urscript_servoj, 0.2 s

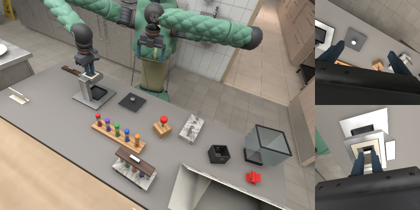R joints 125 42 -122 108 -68 77 -19, 740 -194 164, 0 0 -100, 97 -25 0, 18. L joints 111 41 -89 116 -69 97 -104, 635 100 267, 0 0 -100, 0 100 0, 110. Torso joints 486. Base. Camera 1384 248 687, -71 -7 -70, -21 97 12
servoj([2.1778, 0.7312, -2.1220, 1.8823, -1.1866, 1.3354, -0.3324]) # right
rq_move(214) # right
servoj([1.9388, 0.7224, -1.5478, 2.0269, -1.2111, 1.6849, -1.8121]) # left
rq_move(0) # left
set_torso([0.486])
set_base([0.000, 0.000, 0.0000])

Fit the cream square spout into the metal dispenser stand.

servoj([2.1701, 0.7321, -2.1241, 1.8856, -1.1942, 1.3280, -0.3290]) # right
rq_move(205) # right
set_base([0.000, 0.000, 0.0001])
